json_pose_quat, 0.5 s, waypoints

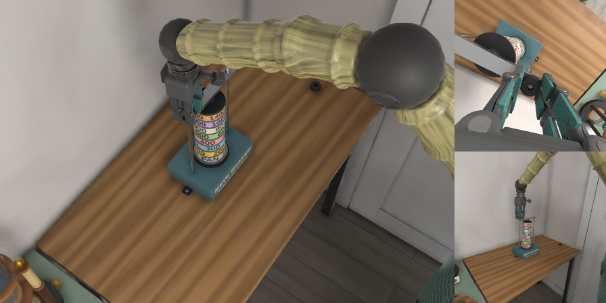R 772 -286 349, 0 0 -100, 7 100 0, 29. Camera 444 425 1458, 16 -49 -86, -95 -32 0
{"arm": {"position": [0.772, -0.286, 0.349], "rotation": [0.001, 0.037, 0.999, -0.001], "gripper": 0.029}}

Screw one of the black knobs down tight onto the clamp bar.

{"arm": {"position": [0.772, -0.286, 0.350], "rotation": [0.001, 0.039, 0.999, -0.001], "gripper": 0.018}}
